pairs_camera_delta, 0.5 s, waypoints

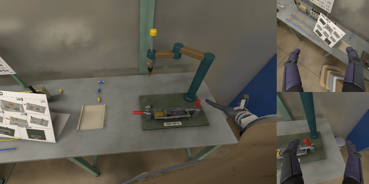R 416 53 642, 11 -30 95, 99 10 -8, 126, tips 0 -74 146, 0 74 147. L -541 140 151, -32 2 95, 76 -59 27, 126, tips 0 75 146, 0 -74 147. Base. Head -28 50. Camera 1627, 0 -64 -77

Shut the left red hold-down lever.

R: position x=-3 y=+0 z=-2 rotation rx=+0.1 ry=+0.2 rz=-0.1 thumb thumb_x=+0 thumb_y=+0 thumb_z=+0 | L: position x=-4 y=+2 z=+0 rotation rx=+0.0 ry=+0.1 rz=-0.1 | base forward=+14 left=+116 turn_left=-0.2 | head pan=+0.1 tilt=+0.0
